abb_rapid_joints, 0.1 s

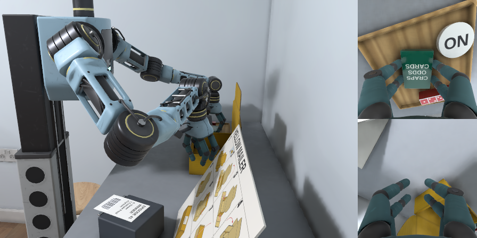R joints 35 41 -55 121 48 -94 -63, 405 -121 112, 15 10 -98, -57 82 0, 27, tips 19 -22 131, 19 22 131, -19 22 131, -19 -22 131. L joints 47 41 -45 48 57 -78 -29, 543 443 20, 1 2 -100, -89 45 0, 53, tips 19 34 131, 19 -35 131, -19 -35 131, -19 34 131. Torso joints 743. Base. Camera 265 -1012 501, 7 96 -28, 100 -7 0
T_ROB_R: MoveAbsJ [34.9,41.0,-54.6,120.7,48.0,-93.8,-63.3], vmax, fine, tool0;
T_ROB_R: g_MoveTo 27.5;
T_ROB_R: Set_thumb [18.6,-21.9,131.0];
T_ROB_R: Set_index [18.6,21.8,130.8];
T_ROB_R: Set_middle [-18.6,21.8,131.0];
T_ROB_R: Set_ring [-18.6,-21.6,131.1];
T_ROB_L: MoveAbsJ [47.0,41.0,-44.9,47.8,57.0,-77.9,-29.4], vmax, fine, tool0;
T_ROB_L: g_MoveTo 52.7;
T_ROB_L: Set_thumb [18.6,33.7,130.7];
T_ROB_L: Set_index [18.6,-35.2,131.2];
T_ROB_L: Set_middle [-18.6,-34.8,131.0];
T_ROB_L: Set_ring [-18.6,34.2,130.9];
Set_torso [742.7];
Set_base [0.0,0.0,0.0];

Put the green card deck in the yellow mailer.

T_ROB_R: MoveAbsJ [34.9,41.0,-54.6,120.7,47.9,-93.8,-63.3], vmax, fine, tool0;
T_ROB_R: g_MoveTo 28.0;
T_ROB_R: Set_thumb [18.6,-22.2,131.1];
T_ROB_R: Set_index [18.6,22.2,130.9];
T_ROB_R: Set_middle [-18.6,22.1,130.7];
T_ROB_R: Set_ring [-18.6,-21.6,130.8];
T_ROB_L: MoveAbsJ [46.9,44.1,-44.2,54.6,57.9,-81.9,-26.5], vmax, fine, tool0;
T_ROB_L: g_MoveTo 37.7;
T_ROB_L: Set_thumb [18.6,20.5,128.0];
T_ROB_L: Set_index [18.6,-13.8,126.4];
T_ROB_L: Set_middle [-18.6,-14.7,127.2];
T_ROB_L: Set_ring [-18.6,15.0,127.2];
Set_base [-0.3,0.0,0.0];
